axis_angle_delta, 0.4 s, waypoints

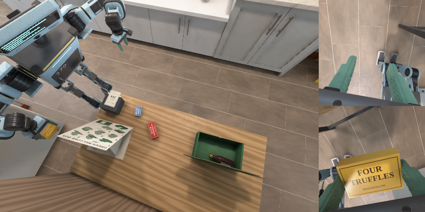R 326 -406 953, 0 -1 -100, 0 -100 1, 83. L 389 306 974, 0 -1 -100, -1 -100 1, 50. Base. Camera 1028 -194 1771, -23 27 -94, 87 50 -7

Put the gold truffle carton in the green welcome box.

right position: 0.0 0.0 0.0; rotation: 0.23 -0.17 -0.96 0.1; gripper: 7.3
left position: 0.0 0.0 0.0; rotation: -0.99 0.13 0.01 0.1
base: 0.7 5.2 -2.1
